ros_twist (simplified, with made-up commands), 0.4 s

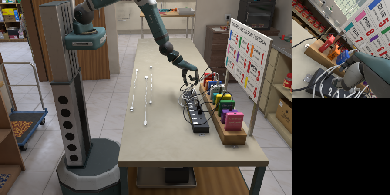R 662 -219 102, 14 -15 -98, 96 -24 17, 18, tips 16 23 125, 16 69 125, 6 44 76. Base. Camera 437 -1443 639, -2 89 -45, 100 1 -1

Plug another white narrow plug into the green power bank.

twist: {linear: {x: -0.058, y: 0.090, z: 0.203}, angular: {x: 0.15, y: -0.06, z: -0.05}}
gripper: {position: 0.016}
thumb: {thumb_x: 0.000, thumb_y: 0.003, thumb_z: 0.000}
index: {index_x: 0.000, index_y: 0.000, index_z: 0.000}
middle: {middle_x: 0.000, middle_y: 0.000, middle_z: -0.005}
cmd_vel: {linear: {x: 0.000, y: 0.000}, angular: {z: 0.000}}
